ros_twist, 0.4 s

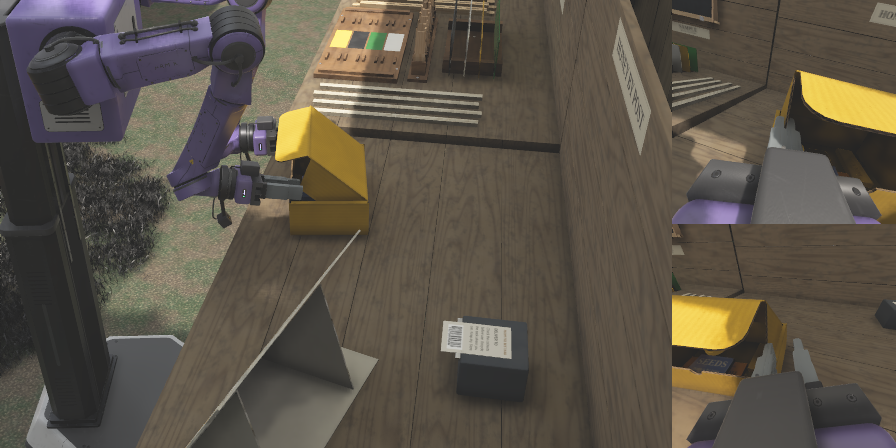R 446 -122 126, 97 12 -20, 16 -97 18, 27. L 477 132 111, 100 -1 3, -1 -100 4, 2. Base. Camera 470 -1543 1011, 4 82 -56, 100 -4 0

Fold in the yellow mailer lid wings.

right_twist: {linear: {x: 0.047, y: -0.021, z: 0.077}, angular: {x: -0.63, y: 0.67, z: 0.67}}
right_gripper: {position: 0.040}
left_twist: {linear: {x: 0.000, y: 0.000, z: 0.000}, angular: {x: 0.00, y: 0.00, z: 0.00}}
left_gripper: {position: 0.000}
cmd_vel: {linear: {x: 0.000, y: 0.000}, angular: {z: 0.000}}
